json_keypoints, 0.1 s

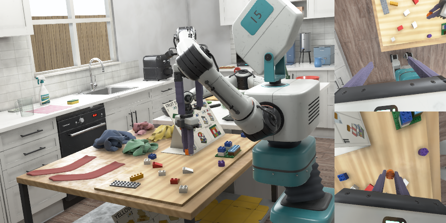R 540 -145 84, 1 1 -100, -92 40 -1, 30. L 326 180 371, 0 0 -100, 0 -100 0, 128. Base. Camera -375 1425 657, 53 -82 -20, -85 -53 -8
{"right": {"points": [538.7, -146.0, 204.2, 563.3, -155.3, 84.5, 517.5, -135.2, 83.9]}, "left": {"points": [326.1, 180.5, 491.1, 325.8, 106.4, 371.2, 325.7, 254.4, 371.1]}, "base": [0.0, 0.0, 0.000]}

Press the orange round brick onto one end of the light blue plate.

{"right": {"points": [509.7, -182.0, 217.2, 528.3, -188.3, 97.2, 490.6, -176.0, 97.2]}, "left": {"points": [326.3, 180.7, 491.0, 326.1, 106.7, 371.0, 326.0, 254.7, 371.0]}, "base": [0.1, 0.1, 0.000]}
